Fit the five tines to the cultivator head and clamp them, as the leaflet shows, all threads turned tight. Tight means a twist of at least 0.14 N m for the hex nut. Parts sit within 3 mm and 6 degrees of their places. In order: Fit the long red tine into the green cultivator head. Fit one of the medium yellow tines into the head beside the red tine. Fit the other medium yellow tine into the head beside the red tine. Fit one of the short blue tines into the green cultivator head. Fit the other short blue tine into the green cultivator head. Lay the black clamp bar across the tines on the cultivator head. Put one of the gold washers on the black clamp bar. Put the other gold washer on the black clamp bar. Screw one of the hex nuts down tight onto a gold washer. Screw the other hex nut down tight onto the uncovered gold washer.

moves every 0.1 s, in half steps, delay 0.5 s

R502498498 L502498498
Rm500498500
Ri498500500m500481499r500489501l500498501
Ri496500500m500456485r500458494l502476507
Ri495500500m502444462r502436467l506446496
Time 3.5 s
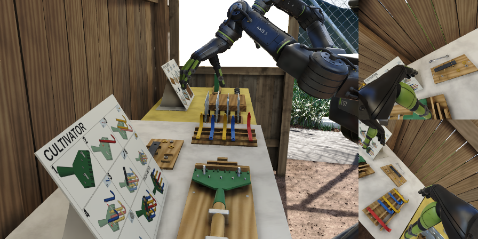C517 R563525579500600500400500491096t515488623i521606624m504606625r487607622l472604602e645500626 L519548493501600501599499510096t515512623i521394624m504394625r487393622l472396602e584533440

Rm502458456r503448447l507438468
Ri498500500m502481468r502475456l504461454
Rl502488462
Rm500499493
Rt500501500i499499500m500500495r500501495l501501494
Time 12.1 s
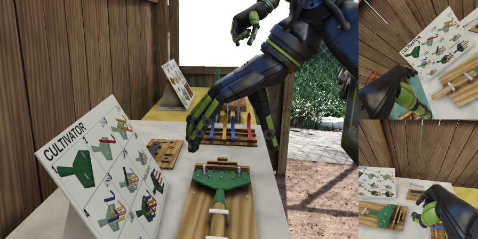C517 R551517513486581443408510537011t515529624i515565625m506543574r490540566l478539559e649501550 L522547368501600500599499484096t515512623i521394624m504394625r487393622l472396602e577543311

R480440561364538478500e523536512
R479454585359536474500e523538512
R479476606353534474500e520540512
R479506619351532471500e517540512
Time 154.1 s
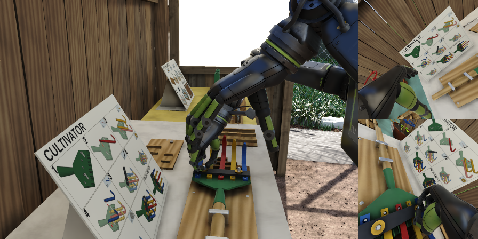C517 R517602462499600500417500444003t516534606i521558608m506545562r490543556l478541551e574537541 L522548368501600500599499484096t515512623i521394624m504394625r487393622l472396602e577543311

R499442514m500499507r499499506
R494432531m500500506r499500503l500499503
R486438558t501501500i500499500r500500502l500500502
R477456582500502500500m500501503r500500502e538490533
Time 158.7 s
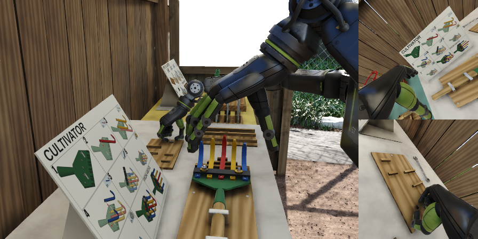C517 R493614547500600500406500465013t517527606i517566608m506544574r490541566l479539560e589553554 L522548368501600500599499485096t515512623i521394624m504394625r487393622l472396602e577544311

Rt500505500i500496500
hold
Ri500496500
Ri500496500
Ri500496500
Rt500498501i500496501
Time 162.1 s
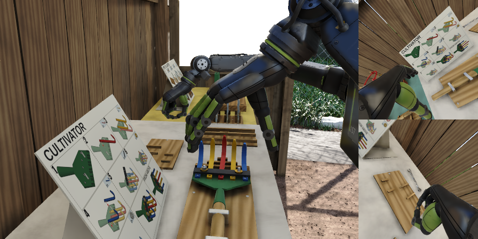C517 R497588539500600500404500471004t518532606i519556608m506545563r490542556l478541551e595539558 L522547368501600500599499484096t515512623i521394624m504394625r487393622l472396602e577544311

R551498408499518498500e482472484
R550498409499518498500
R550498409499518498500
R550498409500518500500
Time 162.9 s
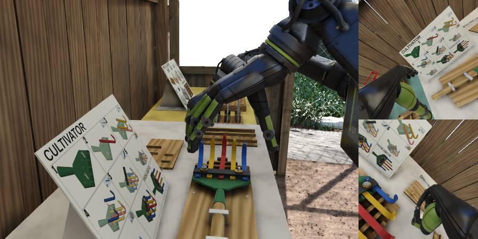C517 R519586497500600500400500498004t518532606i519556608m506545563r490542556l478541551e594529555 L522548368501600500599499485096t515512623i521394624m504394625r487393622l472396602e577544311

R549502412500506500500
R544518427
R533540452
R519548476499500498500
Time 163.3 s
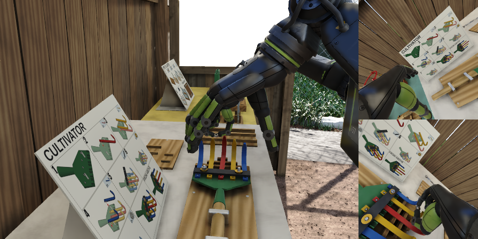C517 R530586477500600500401500511004t518532606i519556608m506545563r490542556l478541551e582524544 L522548368501600500599499485096t515512623i521394624m504394625r487393622l472396602e577544311

R509542495
R505530503
hold
hold
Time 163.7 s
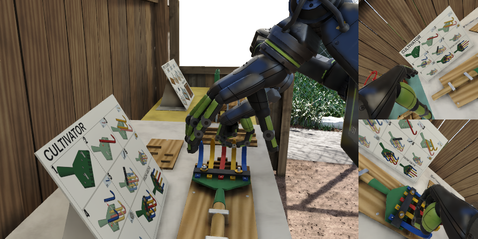C517 R539589460499600500401499514004t518532606i519556608m506545562r490542556l478541551e571522530 L522548367501600500599499485096t515512623i521394624m504394625r487393622l472396602e577543311

Rt499501499i502493496r500501499l500501500
hold
R501498502
hold
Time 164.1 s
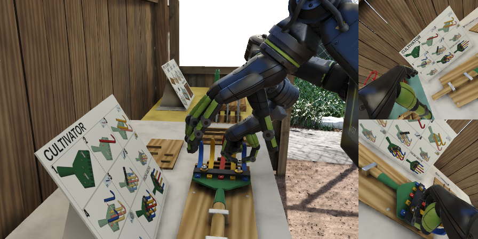C517 R541597458500600500401500514004t518532606i519556608m506545563r490542556l478541551e568526529 L522548368501600500599499484096t515512623i521394624m504394625r487393622l472396602e577543311

R501500504
Re502494499
hold
hold
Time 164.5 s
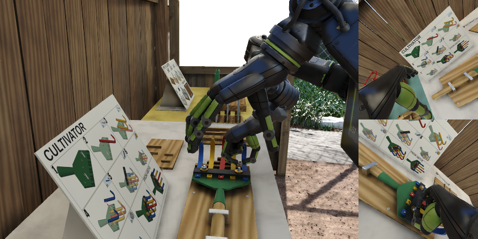C517 R541597458500600500401500514004t517531607i520555608m506545562r490543556l478542551e568526529 L522548368501600500599499484096t515512623i521394624m504394625r487393622l472396602e577543311

hold
R503506500
R503512500
R501510502
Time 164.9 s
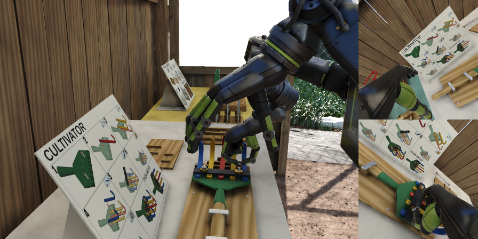C517 R540597459500600500401500514004t517531607i520554608m506545562r490543556l478542551e569525529 L522548368501600500599499484096t515512623i521394624m504394625r487393622l472396602e577543311

R501506502
R503504503t500503497i500496497
R501502504
hold
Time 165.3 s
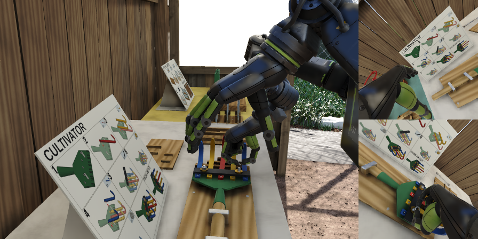C517 R541598458500600500401500514004t517531607i520554608m506545562r490543556l478542551e568526528 L522548368501600500599499484096t515512623i521394624m504394625r487393622l472396602e577543311

R500500500
R502498499t501504498i500497500
R502498499t501504499
hold
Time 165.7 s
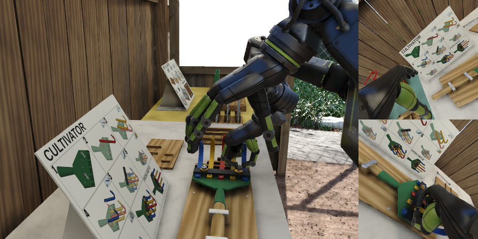C517 R540600458500600500401500514004t517530607i520554607m506545562r490543556l478542551e568527528 L522548368501600500599499485096t515512623i521394624m504394625r487393622l472396602e577543311

R500498500t500503499i500499500
hold
R501498502t500504498i500497499
hold
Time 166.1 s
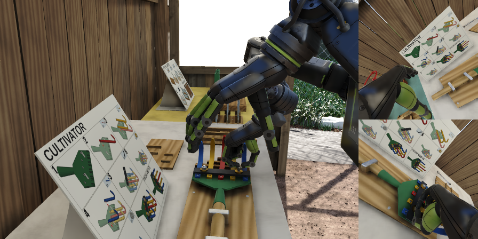C517 R541600458500600500401500514000t517533605i520550605m506545562r490543556l478542551e568527528 L522548368501600500599499484096t515512623i521394624m504394625r487393622l472396602e577543311

R500498503t501505498i501497499
hold
Ri500497499
hold
R498496501t500502499i499503500m500499504r500499502l500499501
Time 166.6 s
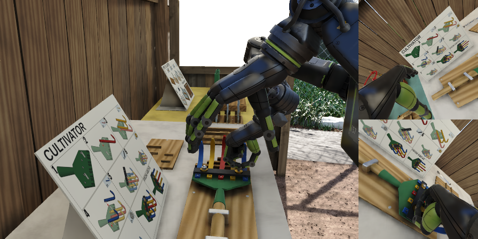C517 R541600458500600500401500514000t517535606i520548605m506545562r490543556l478542551e568527528 L522548368501600500599499484096t515512623i521394624m504394625r487393622l472396602e577543311

R498494501t500497500i498512502r500498507l501499504
R498492501t500495502i498515502m500500507r500498506l501498508
Rt500494502i498513502m500500505l501498507
Rt500497500r500500502
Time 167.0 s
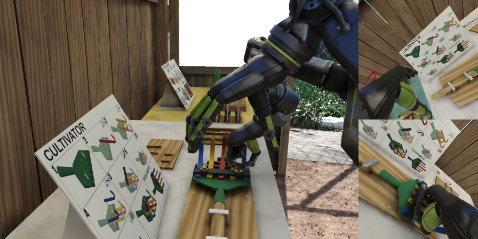C517 R541600458500600500401500514000t518535606i520547605m506545562r490543556l478542551e568527528 L522548368501600500599499485096t515512623i521394624m504394625r487393622l472396602e577543311

Rm500500502r500500502
Rm500500502r500500502l500500501
Rm500500502r500500502
Rm500500502r500500502
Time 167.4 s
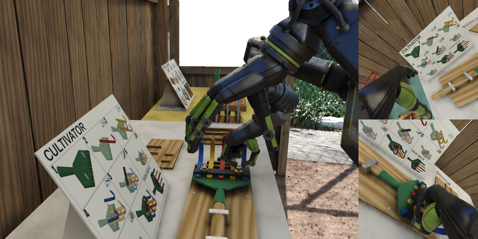C517 R541599458500600500401500514005t518532607i518559607m506544568r490541562l479540556e568527528 L522548368501600500599499484096t515512623i521394624m504394625r487393622l472396602e577543311

Rt500502500i500498500m500500503
R503502503t500502499i500498499m500500502
R503508503t500501500i500499500
R503508500t500501499i500498499
R503504497t500503499i500496499m500500498r500500498l501500498
R501502492t500500501i500499500m499500500r500500499l501500500
R500500487i500501501m500500501r500500501
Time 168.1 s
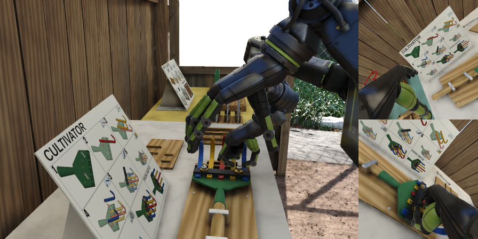C517 R541599458500600500401500514009t518530606i518564608m506544573r490540565l478539560e568527528 L522548368501600500599499484096t515512623i521394624m504394625r487393622l472396602e577543311

R505498488t500499501l500500501
R516496492i500501500m500500501
R519496513
R513498541
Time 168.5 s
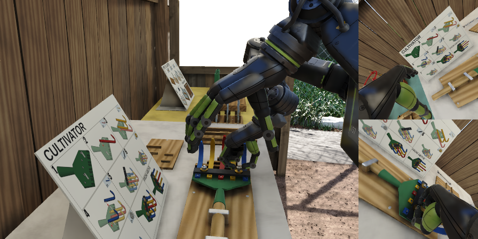C517 R541601458500600500401500514004t518533605i518560607m507544573r490540565l479539559e567528527 L522548368501600500599499484096t515512623i521394624m504394625r487393622l472396602e577543311

R494500546
R478500534e516496523
R474498493
R484498459
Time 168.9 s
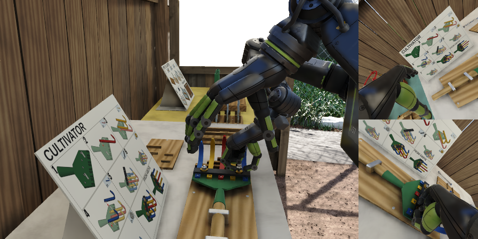C517 R543601455500600500401500514006t518532607i518562608m506544574r490540566l479539560e566528526 L522548368501600500599499485096t515512623i521394624m504394625r487393622l472396602e577543311

R506500454
R526500465t506500500
R530500493
R518500534t505500500
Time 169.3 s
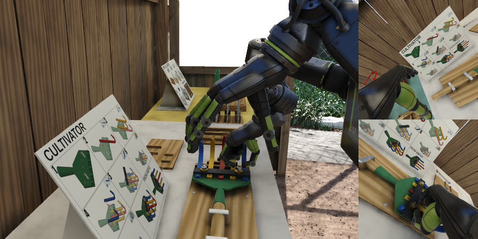C517 R540601462500600500401500514006t518532607i518563608m506544574r490540566l479539560e569528531 L522547368501600500599499484096t515512623i521394624m504394625r487393622l472396602e577543311

R497498547t502500500e526494538
R480500532
R475498495
R484500459
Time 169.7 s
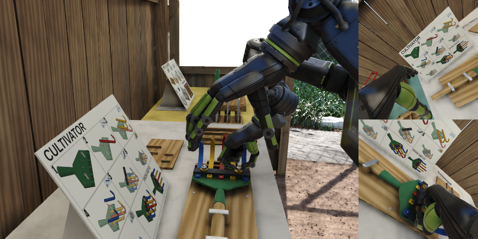C517 R541601456500600499401500514006t514532607i518562608m506544574r490540566l479539560e566528526 L522547369501600500599499484096t515512623i521394624m504394625r487393622l472396602e577543311

R504498455
R524496467
R527498501
R519500539
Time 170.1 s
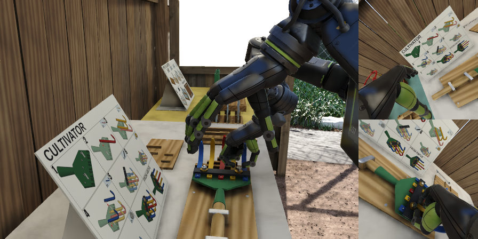C517 R540601462500600500401500514006t518532606i518562608m506544574r490540566l479539560e569528530 L522547368501600500599499484096t515512623i521394624m504394625r487393622l472396602e577543311

R497498547
R479498531e515496521
R474498493e493494485
R484498459
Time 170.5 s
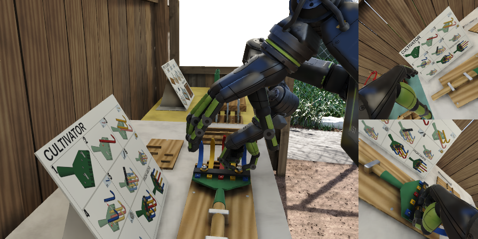C517 R542601455500600500401500514007t517531607i518562608m506544574r490540566l479539560e566528526 L522548367501600500599499485096t515512623i521394624m504394625r487393622l472396602e577543311

R506498454
R524498467
R527498498t509502499
R519500539t502501499
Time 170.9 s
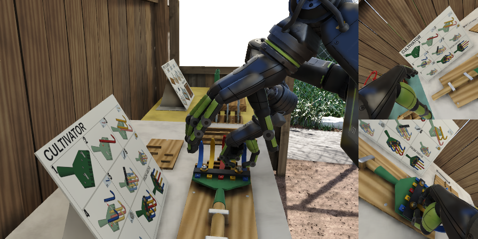C517 R541601462500600500401500514006t518532606i518563608m506544574r490540566l479539560e570529532 L522547368501600500599499485096t515512623i521394624m504394625r487393622l472396602e577543311

R497498547
R480500532t499500500e515496521
R474498493
R484498459
